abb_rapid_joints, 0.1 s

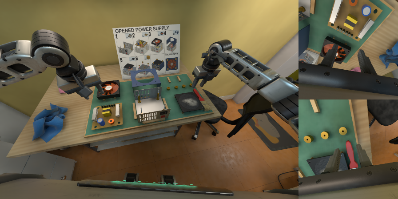R joints 63 37 -58 75 -116 94 16, 548 -254 66, 8 2 -100, 24 -97 0, 40. L joints 72 64 -68 130 74 -96 91, 383 245 151, 24 6 -97, -47 88 -6, 51. Torso joints 452. Base. Head 3 51. Camera 116 3 459, 62 3 -78, 5 -100 0
T_ROB_R: MoveAbsJ [63.1,37.0,-58.2,75.1,-115.7,93.6,16.4], vmax, fine, tool0;
T_ROB_R: g_MoveTo 40.0;
T_ROB_L: MoveAbsJ [72.2,63.7,-68.2,129.9,73.8,-96.4,91.4], vmax, fine, tool0;
T_ROB_L: g_MoveTo 51.0;
Set_torso [451.6];
Set_base [0.0,0.0,0.0];
Set_head [2.6,51.3];

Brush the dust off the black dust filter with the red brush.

T_ROB_R: MoveAbsJ [62.8,37.0,-58.2,75.1,-115.9,93.1,16.5], vmax, fine, tool0;
T_ROB_R: g_MoveTo 37.0;
T_ROB_L: MoveAbsJ [73.0,63.8,-69.0,129.7,74.3,-96.0,65.1], vmax, fine, tool0;
